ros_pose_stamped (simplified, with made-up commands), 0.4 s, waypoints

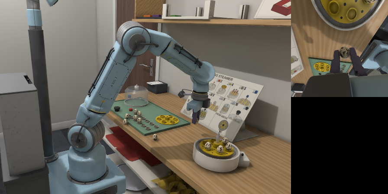R 488 -161 141, 0 1 -100, -92 -40 0, 24. Base. Camera -207 -810 514, 53 80 -30, 84 -54 4
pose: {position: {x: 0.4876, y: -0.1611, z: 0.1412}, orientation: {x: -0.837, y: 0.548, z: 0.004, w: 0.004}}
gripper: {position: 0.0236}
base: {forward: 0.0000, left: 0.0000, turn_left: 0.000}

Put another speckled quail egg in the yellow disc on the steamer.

pose: {position: {x: 0.5275, y: -0.2396, z: 0.1650}, orientation: {x: -0.740, y: 0.673, z: 0.001, w: 0.003}}
gripper: {position: 0.0216}
